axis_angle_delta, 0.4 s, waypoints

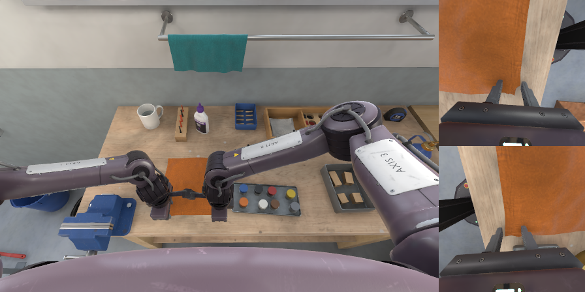R 328 0 21, 2 0 -100, 100 -1 2, 40. L 333 183 20, 1 0 -100, -100 0 -1, 40. Base. Head 0 56. Camera 127 2 738, 56 0 -83, 0 -100 0

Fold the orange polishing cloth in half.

right position: 0.0 0.1 -1.1
left position: -0.1 -0.2 -1.0; rotation: -0.47 -0.50 -0.72 0.1
base: 0.0 0.0 0.0
